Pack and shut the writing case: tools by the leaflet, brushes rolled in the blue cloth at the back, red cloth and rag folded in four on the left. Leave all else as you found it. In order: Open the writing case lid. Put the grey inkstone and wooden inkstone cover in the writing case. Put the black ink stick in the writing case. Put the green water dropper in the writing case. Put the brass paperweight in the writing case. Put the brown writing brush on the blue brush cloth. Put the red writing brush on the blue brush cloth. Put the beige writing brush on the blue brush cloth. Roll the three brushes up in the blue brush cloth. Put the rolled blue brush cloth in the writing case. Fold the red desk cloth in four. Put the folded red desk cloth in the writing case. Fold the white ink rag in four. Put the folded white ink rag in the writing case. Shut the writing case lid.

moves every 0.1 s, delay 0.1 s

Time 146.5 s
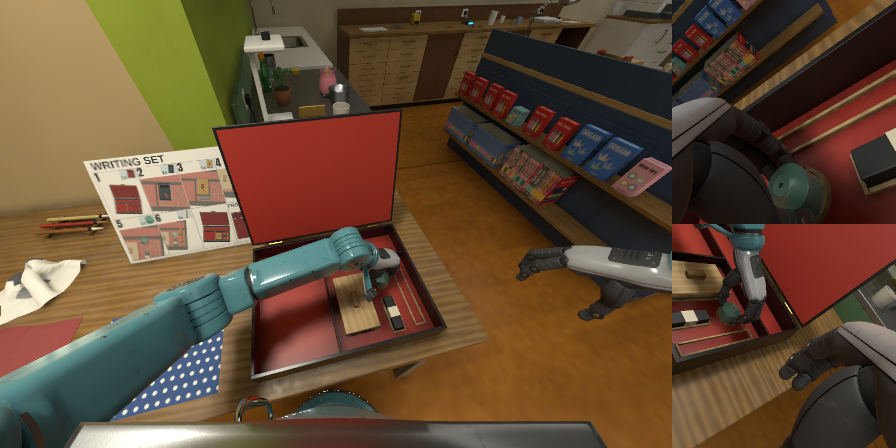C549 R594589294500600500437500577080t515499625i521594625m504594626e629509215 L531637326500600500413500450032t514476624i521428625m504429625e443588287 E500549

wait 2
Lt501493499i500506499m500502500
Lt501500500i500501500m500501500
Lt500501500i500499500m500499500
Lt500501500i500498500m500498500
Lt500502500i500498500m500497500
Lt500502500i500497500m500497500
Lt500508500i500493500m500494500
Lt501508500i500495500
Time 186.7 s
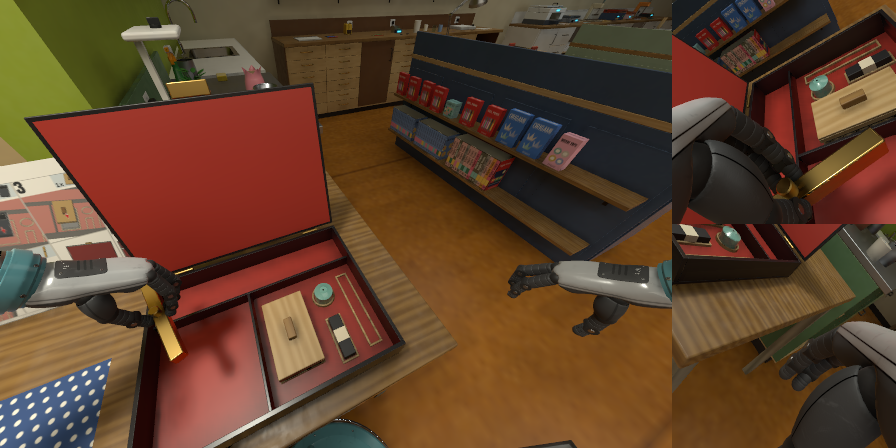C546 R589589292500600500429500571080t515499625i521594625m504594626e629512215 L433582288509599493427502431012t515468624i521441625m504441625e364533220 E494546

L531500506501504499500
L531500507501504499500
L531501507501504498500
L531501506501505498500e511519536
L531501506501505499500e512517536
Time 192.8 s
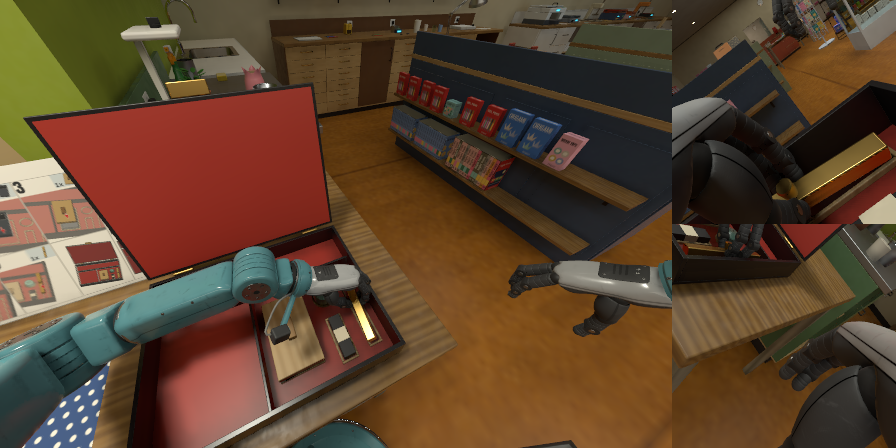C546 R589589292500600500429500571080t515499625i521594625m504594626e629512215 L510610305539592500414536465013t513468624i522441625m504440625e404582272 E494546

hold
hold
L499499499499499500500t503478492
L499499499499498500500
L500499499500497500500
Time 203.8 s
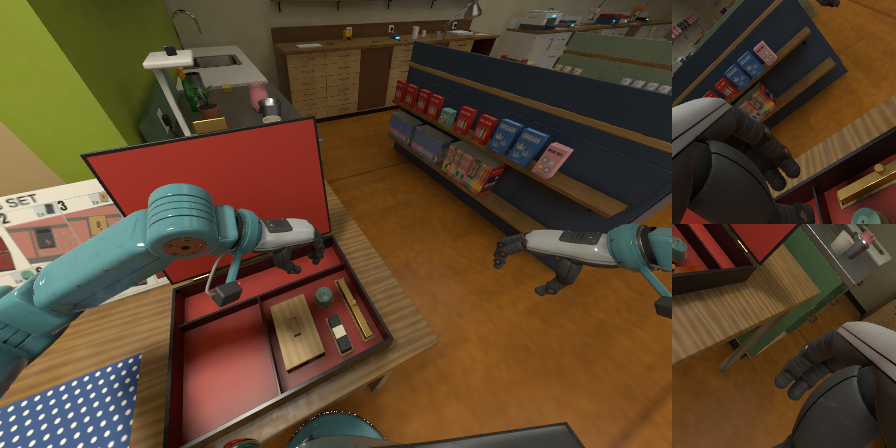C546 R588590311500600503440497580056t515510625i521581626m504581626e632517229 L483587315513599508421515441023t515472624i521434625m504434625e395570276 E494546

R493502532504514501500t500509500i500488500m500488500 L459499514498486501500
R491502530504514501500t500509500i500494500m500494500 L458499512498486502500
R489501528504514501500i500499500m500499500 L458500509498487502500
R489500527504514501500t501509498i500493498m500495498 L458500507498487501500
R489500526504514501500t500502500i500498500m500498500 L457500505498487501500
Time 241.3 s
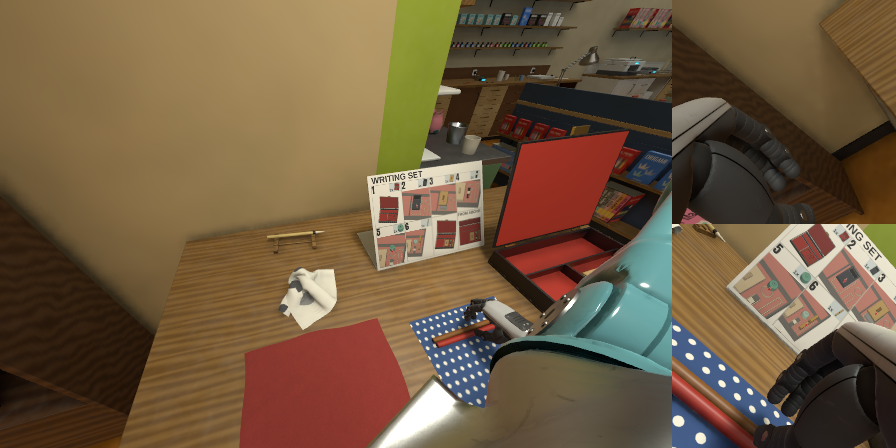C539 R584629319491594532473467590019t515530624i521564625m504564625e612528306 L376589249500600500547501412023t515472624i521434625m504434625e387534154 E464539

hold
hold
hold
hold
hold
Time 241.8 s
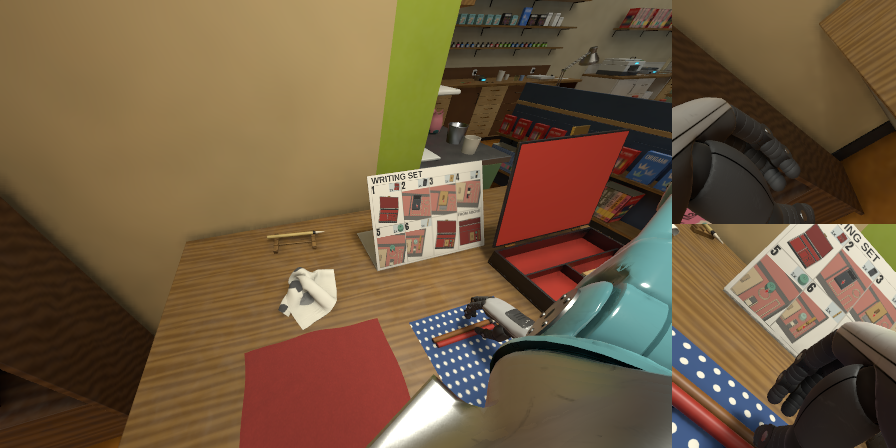C539 R585628320491594532473466590019t515530624i521564625m504564625e611527306 L376589249500600500547501412023t515472624i521434625m504434625e387534154 E464539

hold
hold
hold
R496497510
R490495520499501500500
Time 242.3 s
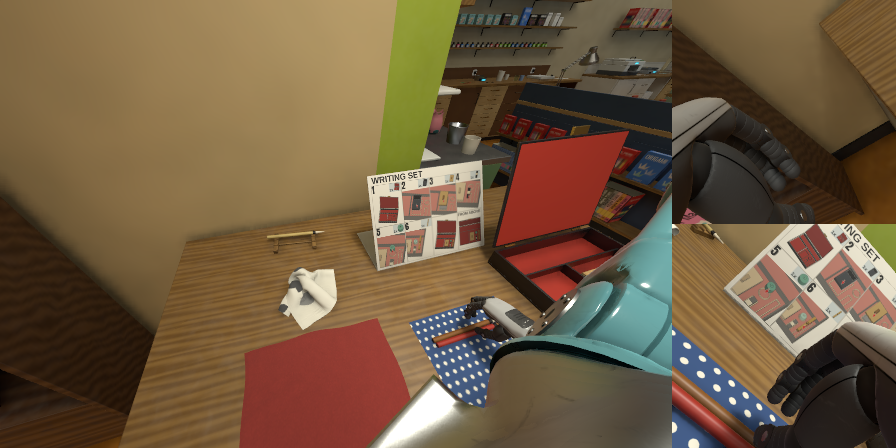C539 R584628320491594532473466590019t515530624i521564625m504564625e611527306 L376589249500600500547501412023t515472624i521434625m504434625e387534154 E464539

R485493528498502500500
R480493531498502499500
R475492533498501499500
R469491532498501500500
R465491530498501500500
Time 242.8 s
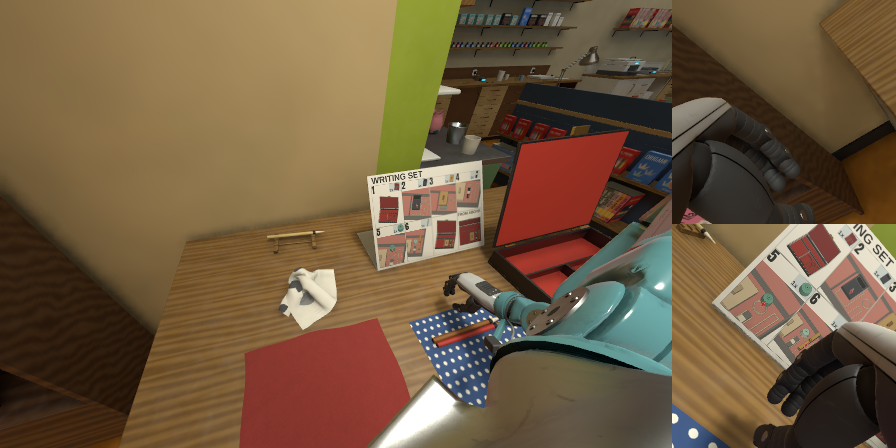C539 R574625336492595529475470592019t515530624i521564625m504564625e611521305 L376589249500600500547501412023t515472624i521434625m504434625e387534154 E464539

R461492526498501499500
R459493523
R458494520499502500500
R458495520499502500500
R458496520498501500500
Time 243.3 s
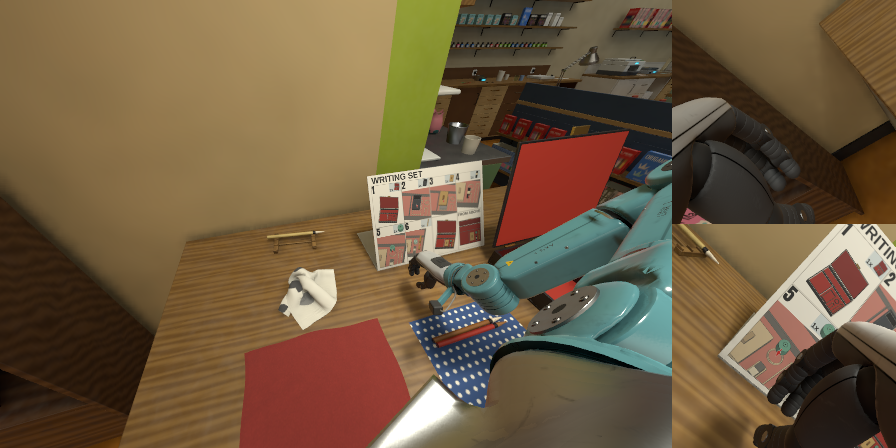C539 R553621349494596527477473593019t515530624i521564625m504564625e610526307 L376589249500600500547501412023t515472624i521434625m504434625e387534154 E464539

R458497520499501500500
R458498519
R457498517500502500500
R456498516
R456498515500501500500
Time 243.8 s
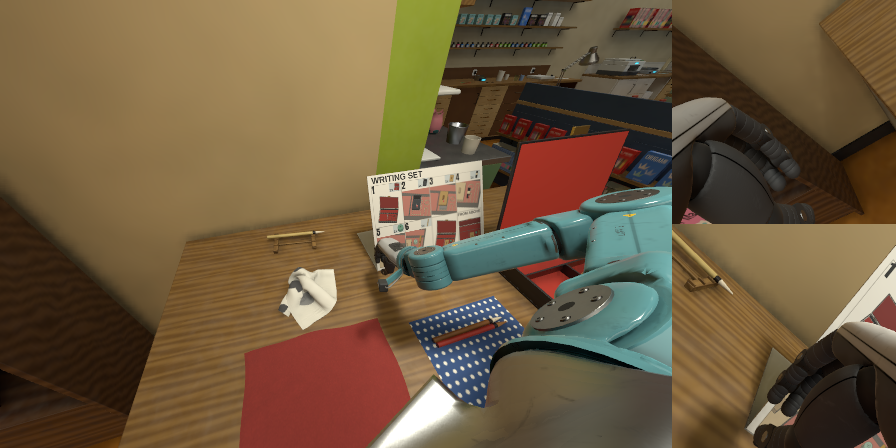C539 R530620358495597525480474595019t515530624i521564625m504564625e606547313 L376589249500600500547501412023t515472624i521434625m504434625e387534154 E464539

R456498515501501500500
R455498514501502500500
R455498514
R456498515500501500500
R457499517500501500500e457521513
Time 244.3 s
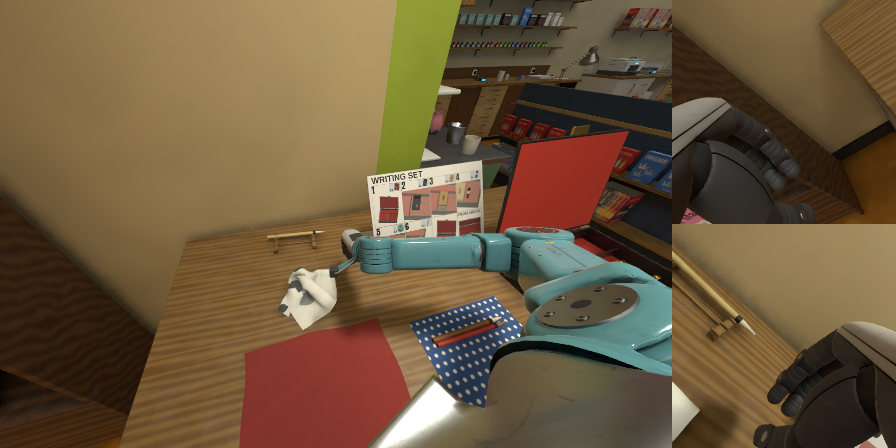C539 R507619366495597525482474595019t515530624i521564625m504564625e589570321 L376589249500600500547501412023t515472624i521434625m504434625e387534154 E464539

R457499519500501500500e456515512
R458499522501501500500e456512510
R461500525501502500500e457509509
R463501528
R465503530
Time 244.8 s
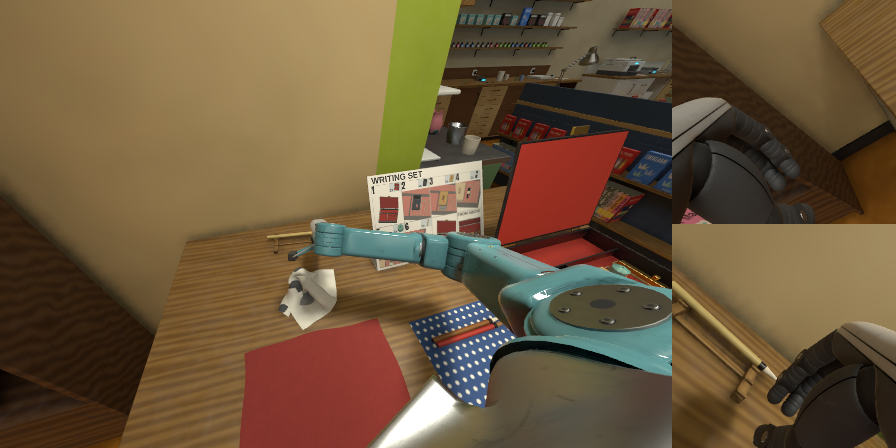C539 R485618378497597525484474595019t515530624i521564625m504564625e565578327 L376589249500600500547501412023t515472624i521434625m504434625e387534154 E464539

R467505532
R469508534
R471509535
R475510533
R479509531
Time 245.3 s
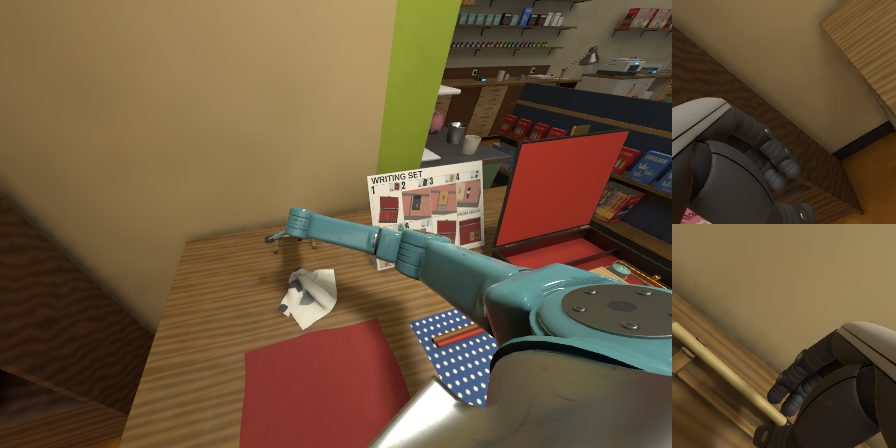C539 R468622395497597525484475595019t515530624i521564625m504564625e543578329 L376589249500600500547501412023t515472624i521434625m504434625e387534154 E464539

R484508525
R489506519
R495504511
hold
hold
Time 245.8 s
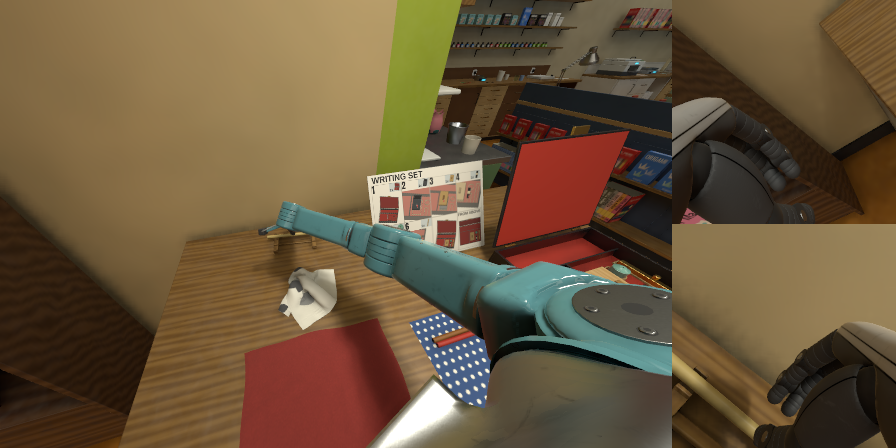C539 R461625405497597526484474595019t515530624i521564625m504564625e527574327 L376589249500600500547501412023t515472624i521434625m504434625e387534154 E464539

hold
R500503502
R499505503
R498507503
R499508503
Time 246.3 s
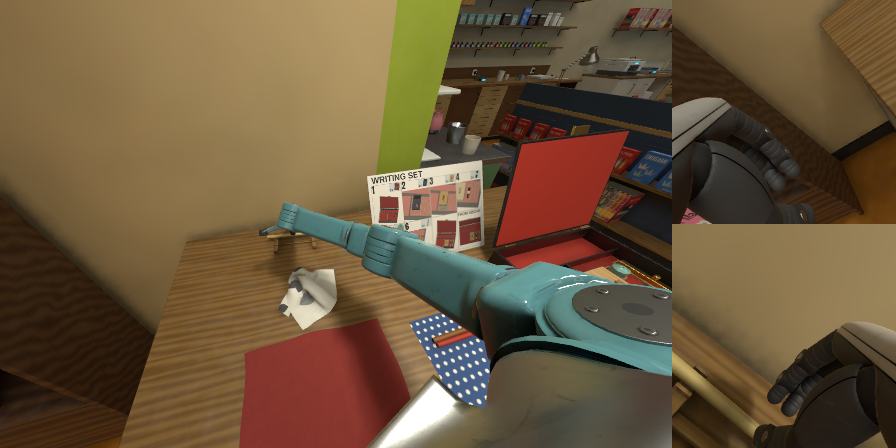C539 R461626406496597526484474595019t515530624i521564625m504564625e525574327 L376589249500600500547501412023t515472624i521434625m504434625e387534154 E464539

R500510503
R499510502
R499510500
R500510500
R500509500
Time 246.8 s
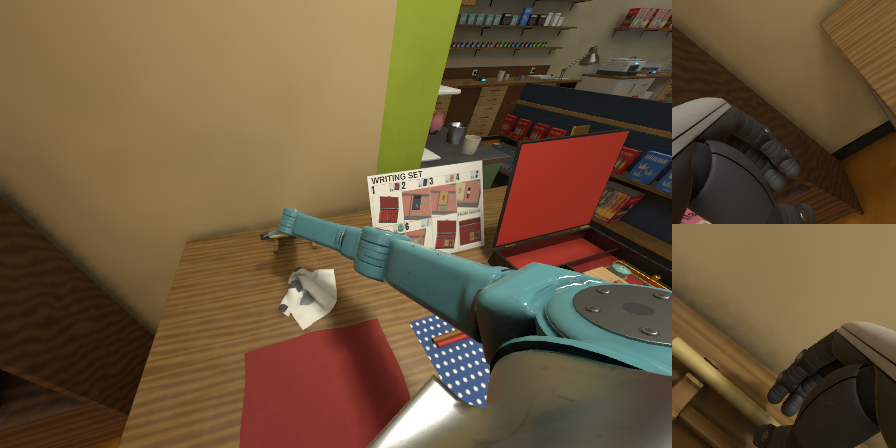C539 R461631407496597526484474595019t515530624i521564625m504564625e521574325 L376589249500600500547501412023t515472624i521434625m504434625e387534154 E464539

R500506500
hold
R500501500
hold
hold
Rt500502500i500498500m500498500
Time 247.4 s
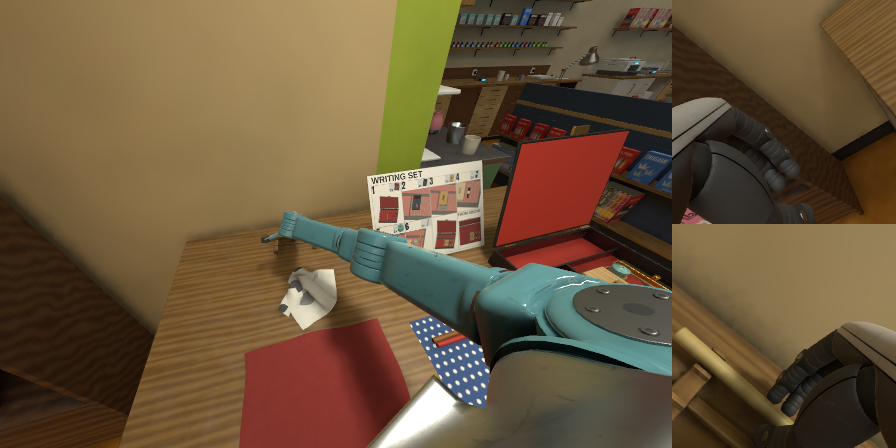C539 R461634407496597526484474595019t515530624i521564625m504564625e519574324 L376589249500600500547501412023t515472624i521434625m504434625e387534154 E464539

Rt500504500i500496500m500495500
Ri500496500
Rt500503500i500495500m500495500
Rt500503500i500495500m500496500
Rt500503500
Rt500502499i500499499m500499499
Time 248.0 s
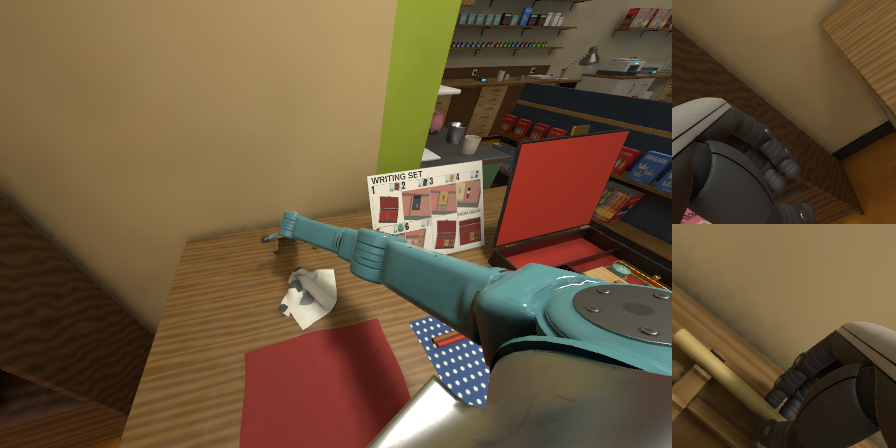C539 R461634407496597526484474595010t516534624i521559626m504559625e519574324 L376589249500600500547501412023t515472624i521434625m504434625e387534154 E464539

Rt500506498i500497498m500498499
Rt501511496i500494497m500497498
hold
Ri499494498m500496498
hold
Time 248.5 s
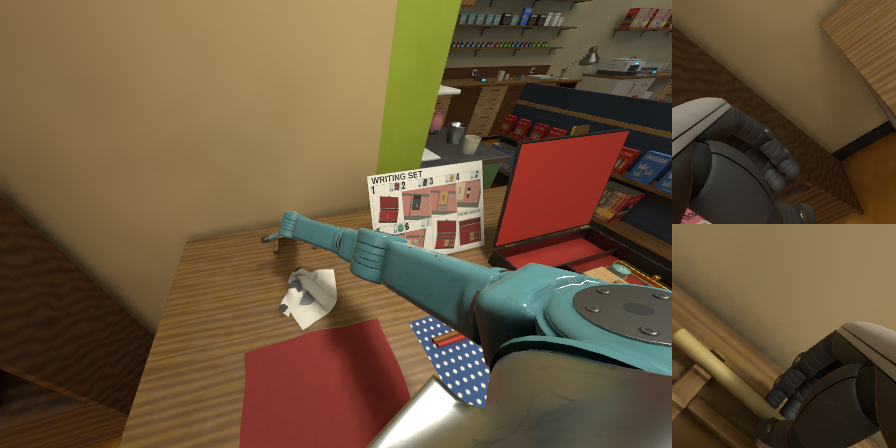C539 R461634407496597526484474595008t516535624i522558625m504558625e519574324 L376589249500600500547501412023t515472624i521434625m504434625e387534154 E464539

hold
hold
hold
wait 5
R500494500
R500489500
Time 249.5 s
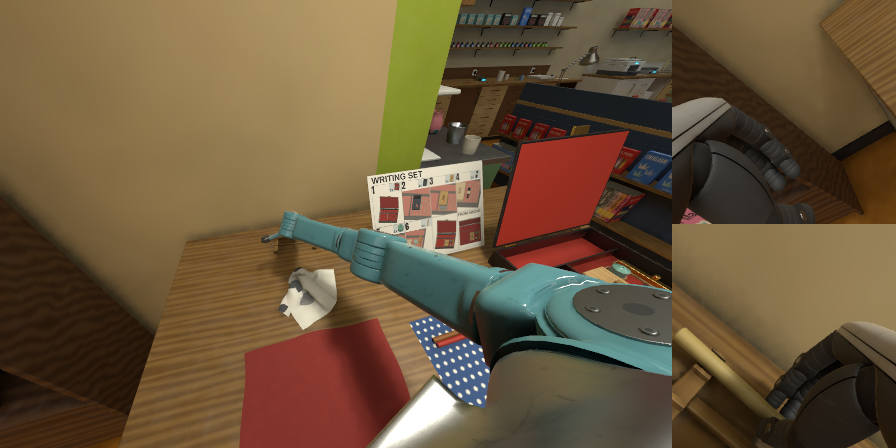C539 R461634407496597526484474595008t516535623i521558625m504558625e519574324 L376589249500600500547501412023t515472624i521434625m504434625e387534154 E464539

R501486500
R501486499e510496507
R500486499
R500487500
R500493499
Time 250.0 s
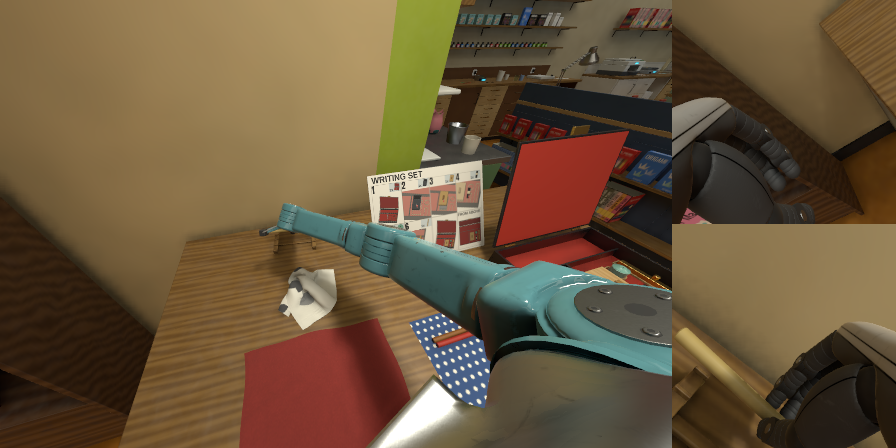C539 R461626407496597526484474595007t516535623i521558625m504558625e524573327 L376589249500600500547501412023t515472624i521434625m504434625e387534154 E464539

R500497500
hold
R500500500
R500500498
R504499492t500509497
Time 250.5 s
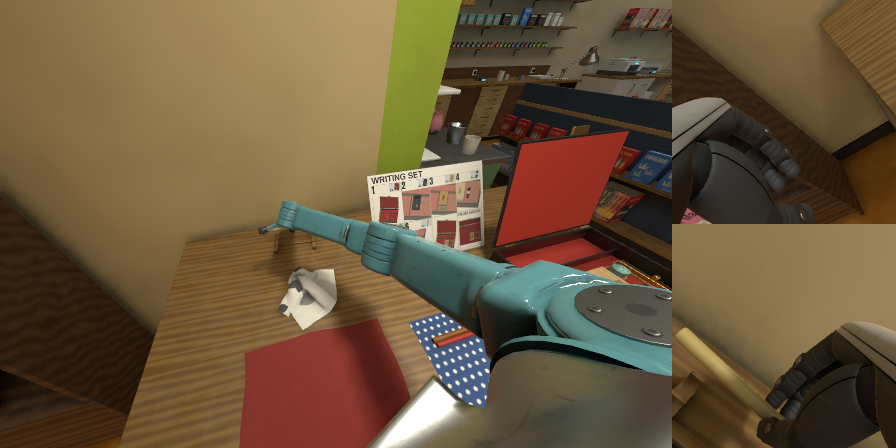C539 R461625407496597526484474595007t516535623i521558625m504558625e525572328 L376589249500600500547501412023t515472624i521434625m504434625e387534154 E464539

R507497484
R512494477
R515493472
R518493469
R520493468499499500500
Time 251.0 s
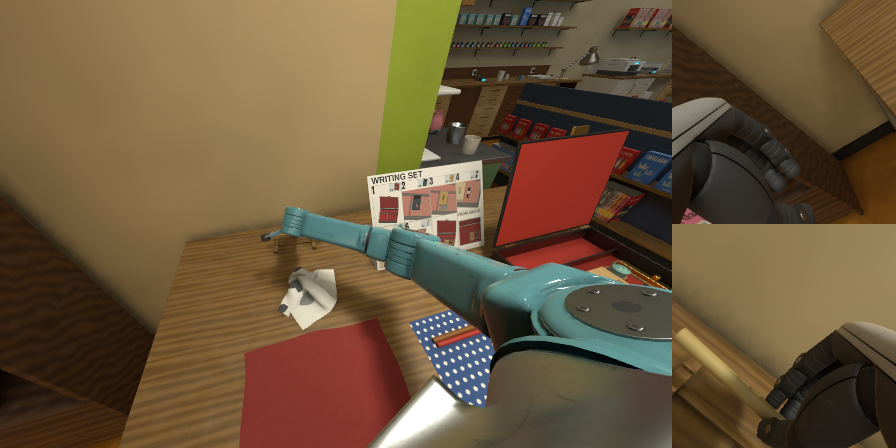C539 R466622396496596526484474595008t515535623i521558625m504558625e537577328 L376589249500600501547501412023t515472624i521434625m504434625e387534154 E464539

R522493468e536503500
R524494468e534501499
R525495469e533501498
R526495470
R527497471
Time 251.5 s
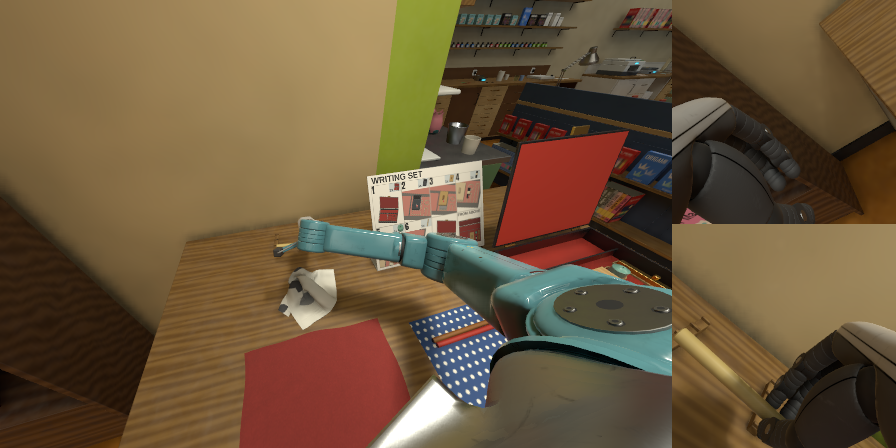C539 R479619379496596526483474595008t515535623i521558625m504558625e555579328 L376589249500600500547501412023t515472624i521434625m504434625e387534154 E464539

R529498473500499500500
R531499476
R534500479499499500500
R536501483e537486493
R537501486e537481493
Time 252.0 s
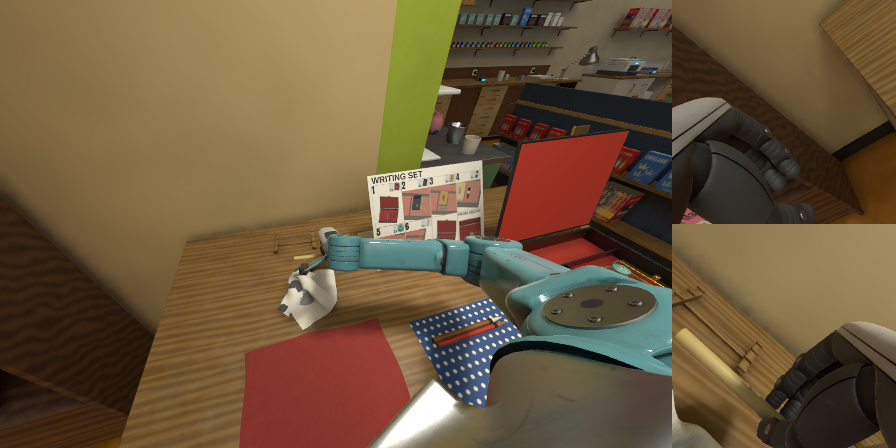C539 R495618366495597526482474595008t515535623i521558625m504558625e574578324 L376589249500600501547501412023t515472624i521434625m504434625e387534154 E464539

R538502489500499500500
R539502490
R539501492500499499500
R539501493
R539502493499499500500
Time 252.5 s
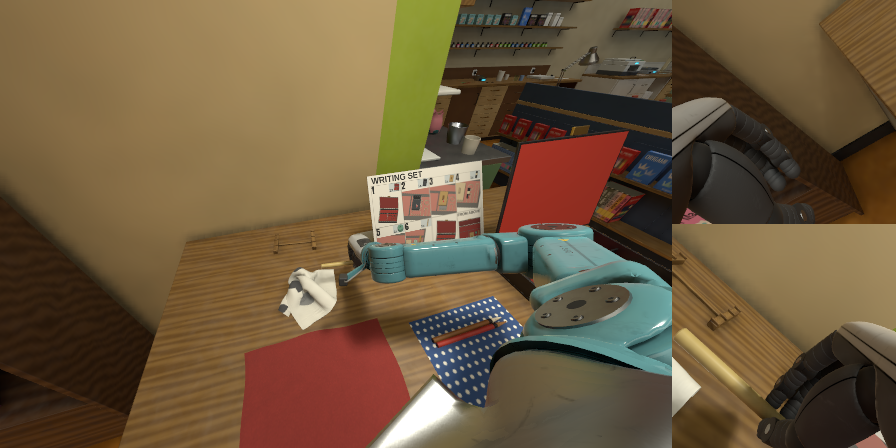C539 R515619360495596526480474594008t515535623i521558625m504558625e593566319 L376589249500600501547501412023t515472624i521434625m504434625e387534154 E464539

R539502492
R539502492500499500500
R539502491
R538503488
R537503486500499500500
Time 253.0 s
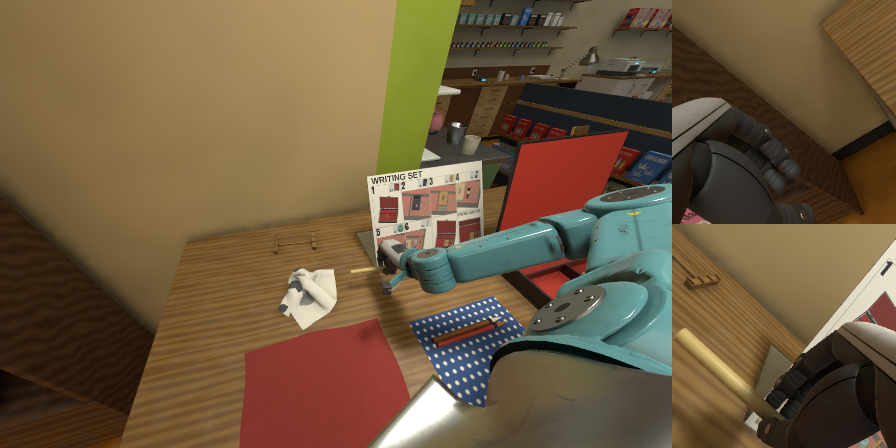C539 R536620356494597526479474594008t515535623i521558625m504558625e607546313 L376589249500600501547501412023t515472624i521434625m504434625e387534154 E464539

R537503484
R536503483500499500500
R535503482500499500500
R535503481501498500500
R535504480
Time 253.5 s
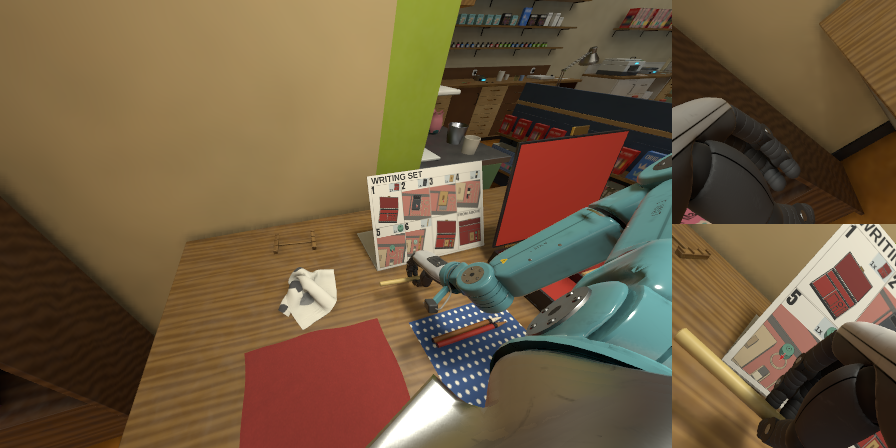C539 R555621347494596526477473594008t515535623i521558625m504558625e610527308 L376589249500600500547501412023t515472624i521434625m504434625e387534154 E464539

R535505480501499500500
R534506479501499500500
R532506477501499500500
R530506475501499500500
R528507473501498500500
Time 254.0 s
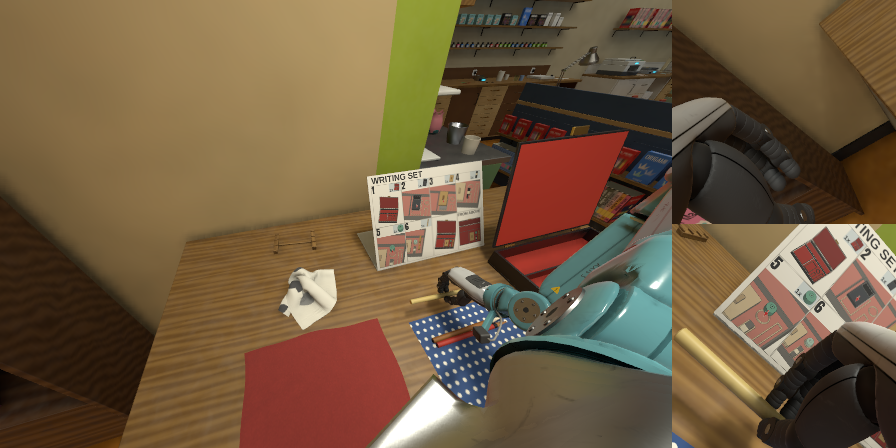C539 R573624335493596528475471592007t515535623i521558625m504558625e610519306 L376589249500600501547501412023t515472624i521434625m504434625e387534154 E464539

R524509470501498500500
R519510467501499500500
R514511468502500501500
R510511471503500501500t499509497
R508511477
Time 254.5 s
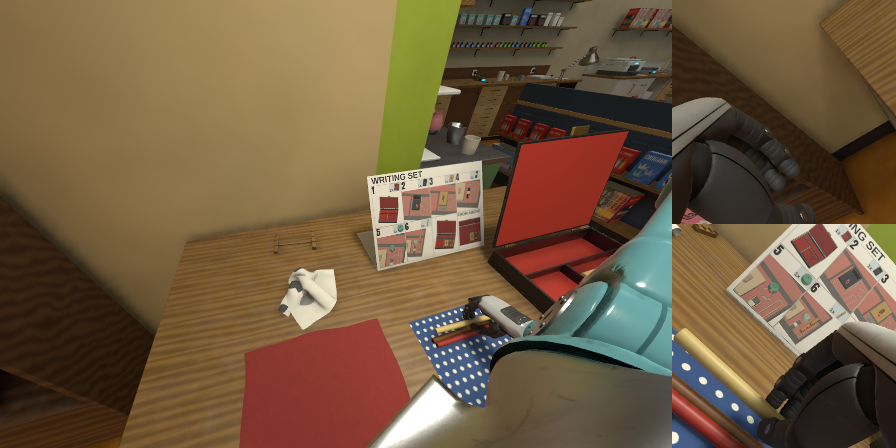C539 R584629319491595531473468591007t515535623i521558625m504558625e611526306 L376589249500600501547501412023t515472624i521434625m504434625e387534154 E464539

R505509483501500500500
R503505490
hold
hold
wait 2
R499502502
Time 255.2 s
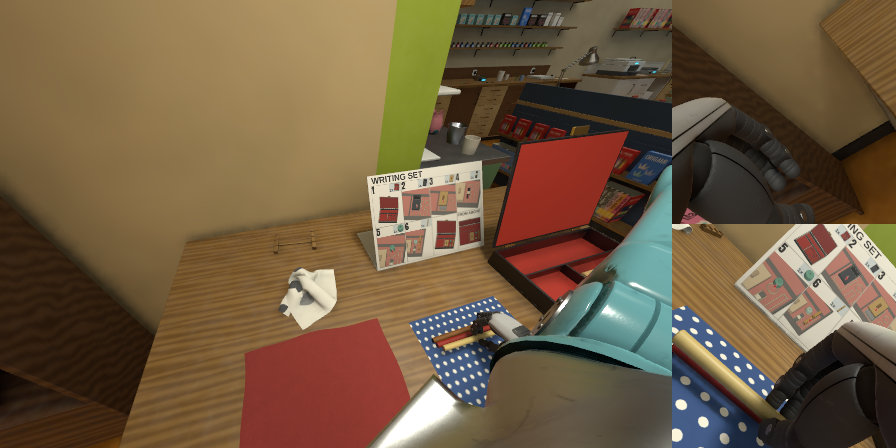C539 R586632313491594532473466590007t515535623i521558625m504558625e612534306 L376589249500600500547501412023t515472624i521434625m504434625e387534154 E464539

R499504503
R499505503
R500505502501500500500
R500503501
hold
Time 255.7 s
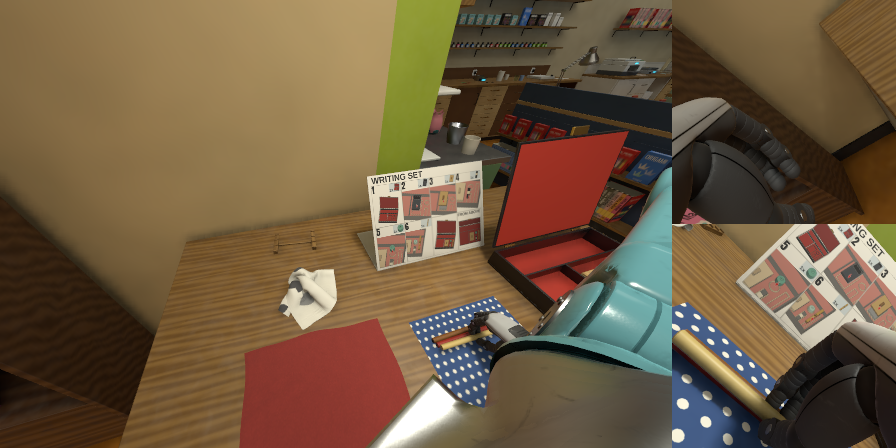C539 R585634314491594533473466590007t515535623i521558625m504558625e612535307 L376589249500600500547501412023t515472624i521434625m504434625e387535154 E464539

hold
Rt500507498i500495499m501497499
Rt500502500i500498500m500499500
Rt500499500i500501500m500501500
Rt500499500i500502500
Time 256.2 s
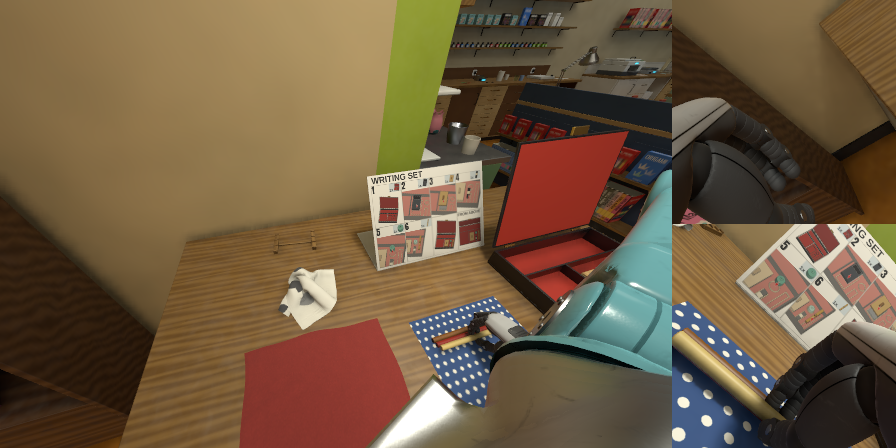C539 R585634314491594533473466590008t515535624i521558625m504558625e612536307 L376589249500600500547501412023t515472624i521434625m504434625e387535154 E464539

Rt500499500i500502500m500502500
Rt500497500i500503500m500504500
Ri500504500m500505500
Rt500497500
hold
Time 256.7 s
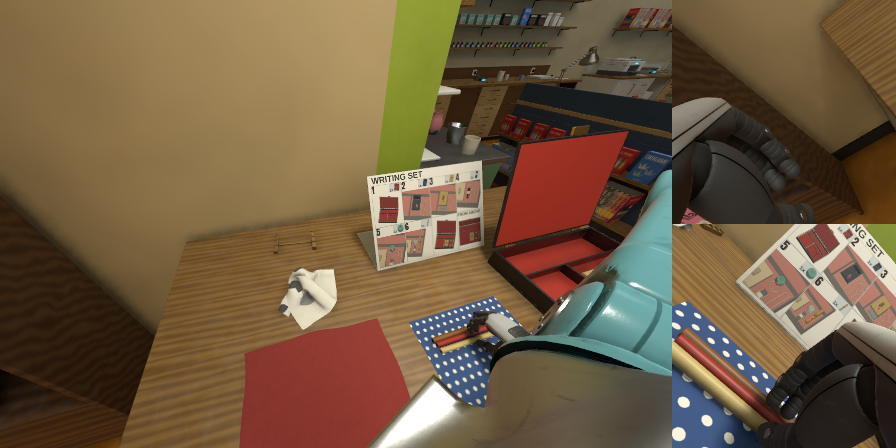C539 R585634314491594533473466590015t514532624i521561625m504562625e612536307 L376589249500600500547501412023t515472624i521434625m504434625e387535154 E464539

Ri500501500
hold
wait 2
R500495503
R501490506
R503485510499500500500
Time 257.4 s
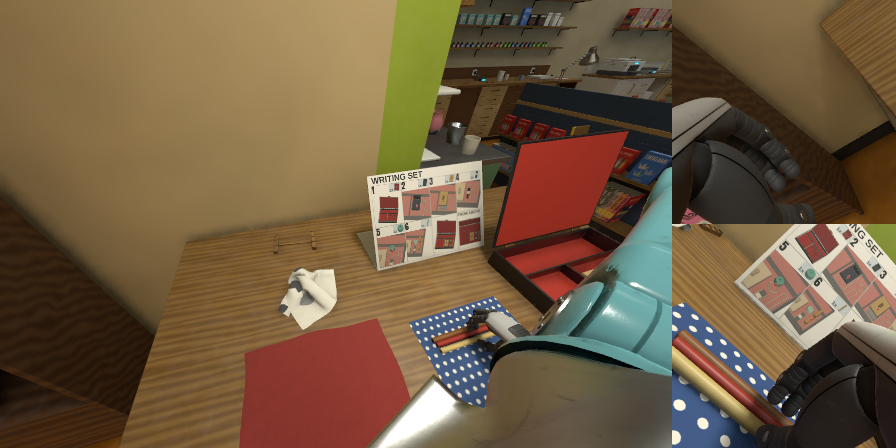C539 R585633315491594533473466590019t514530624i521564625m504564625e612535307 L376589249500600500547501412023t515472624i521434625m504434625e387535154 E464539

R505482512498500500500
R509482513497499499500
R512483513496499498500
R515485513495500498500
R516487512495500499500
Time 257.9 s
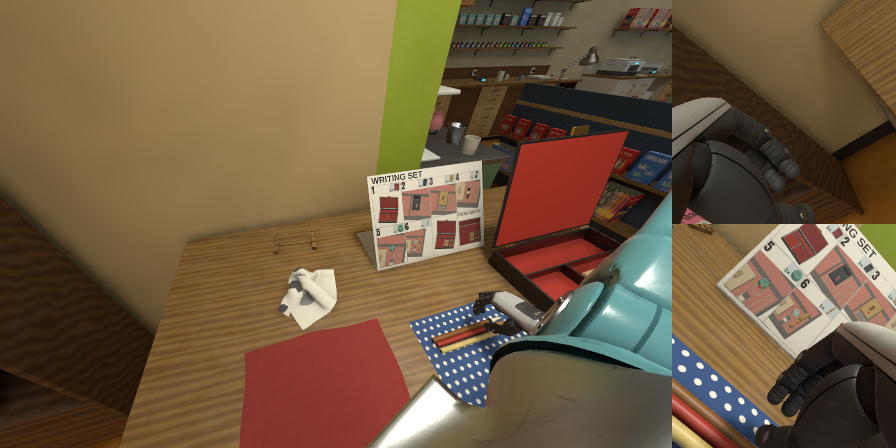C539 R590624321492596528472471591019t514530624i521564625m504564625e610520306 L376589249500600500547501412023t515472624i521434625m504434625e387535154 E464539

R516490511496499499500e495479495
R514492510497499499500e502481484
R513493509497499499500e513483465
R512494507e521487448
R510497503498500499500e521496446
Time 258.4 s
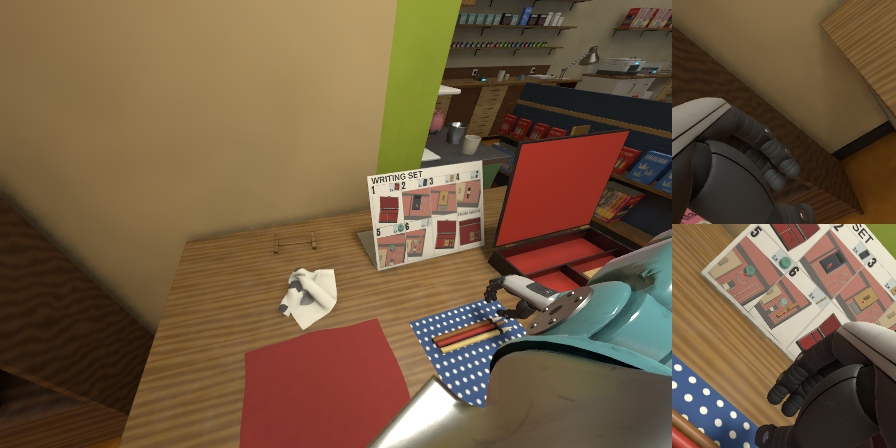C539 R597619326494598521470478593019t514530624i521564625m504564625e610508298 L376589249500600500547501412023t515472624i521434625m504434625e387535154 E464539

R506500500e513501466
hold
hold
hold
hold
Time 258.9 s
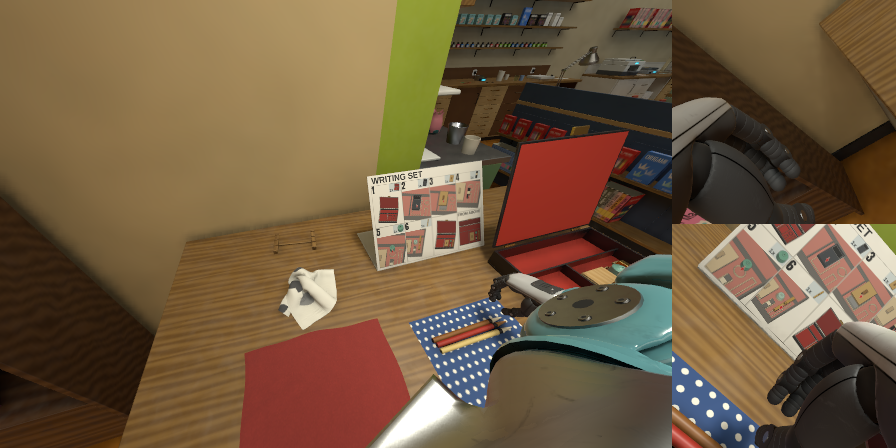C539 R600619326494598520470480593019t514530624i521564625m504564625e616507284 L376589249500600500547501412023t515472624i521434625m504434625e387534154 E464539

hold
R499500501
hold
R499500500
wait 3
R499500501
R497500501 B499498499
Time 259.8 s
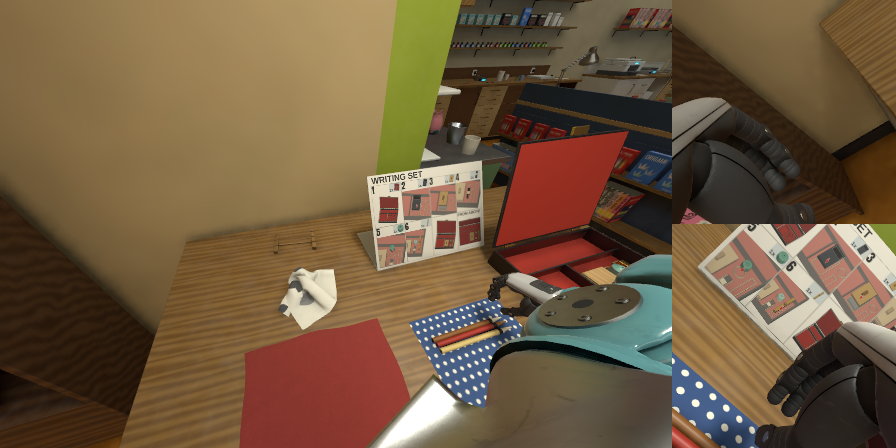C539 R599619327494598520470479593019t514530624i521564625m504564625e615507284 L376589249500600500547501412023t515472624i521434625m504434625e387535154 E464539

R494500501 B498497498
R492500502 B496495498
R489500502 B495493497
R487500502500499501500 B495491496
R485500503 B494491495
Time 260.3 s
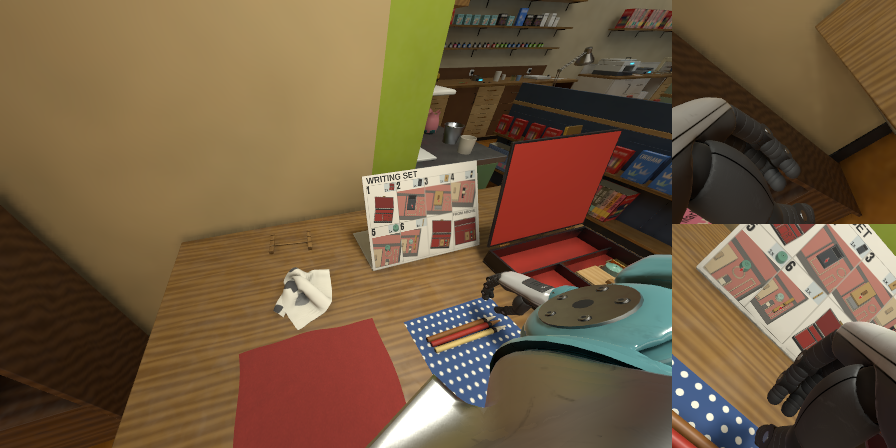C539 R595619327494598520470479593019t514530624i521564625m504564625e615508284 L376589249500600501547501412023t515472624i521434625m504434625e387535154 E464539

R482500503500499500500 B493490495
R480500502500499500500 B492488494
R480500503500498500500 B492487494
R480501504 B492487494
R478500503500499500500 B492487494
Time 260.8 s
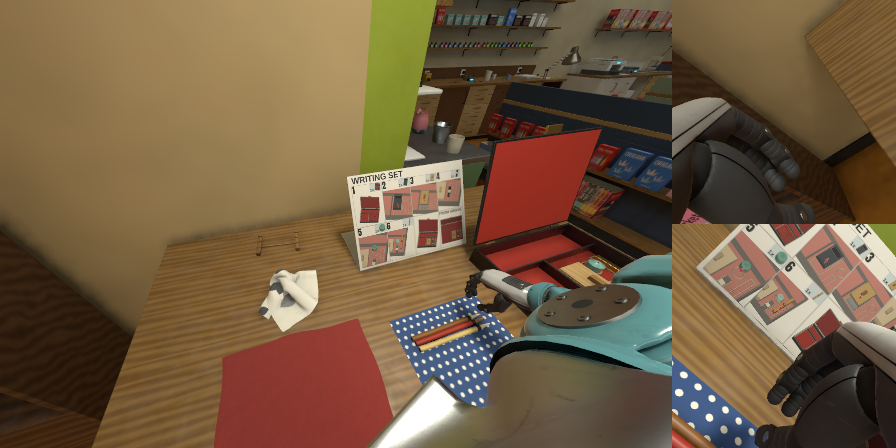C539 R585619329493598520468479592019t514530624i521564625m504564625e614509286 L376589249500600500547501412023t515472624i521434625m504434625e386535154 E464539

R477500503500498500500 B491487494
R478500503 B491487493
R480500502500499500500 B492488493
R480500502500499500500 B493488494
R480500502 B493489495
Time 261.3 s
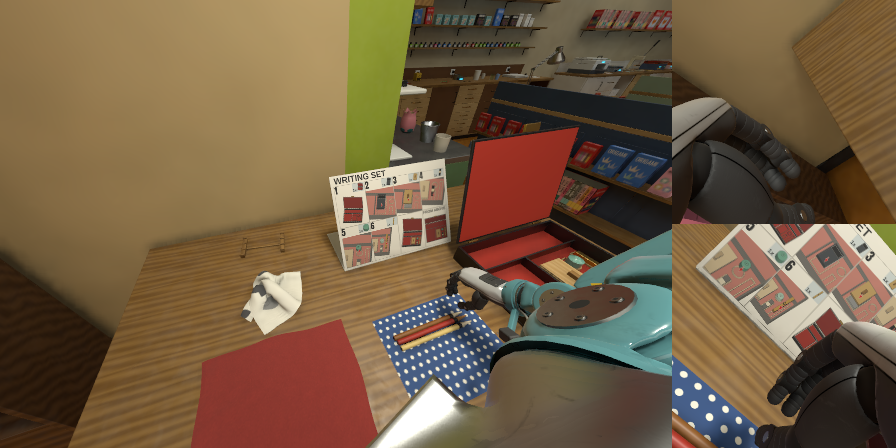C539 R574619330493598519466480592019t514530624i521564625m504564625e614512290 L376589249500600500547501412023t515472624i521434625m504434625e386535154 E464539

R483500502500499500500 B493490495
R486500502 B494491496
R488499502500499500500 B495492496
R489500501 B496494497
R492500501500499500500 B497496498
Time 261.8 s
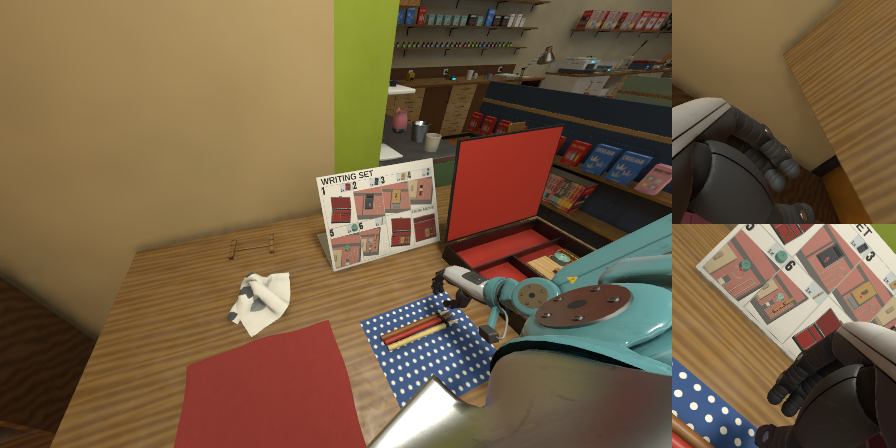C539 R566619331493598519464480591019t514530624i521564625m504564625e614515294 L376589249500600500547501412023t515472624i521434625m504434625e387535154 E464539

R495500500 B498497499
hold
hold
hold
hold
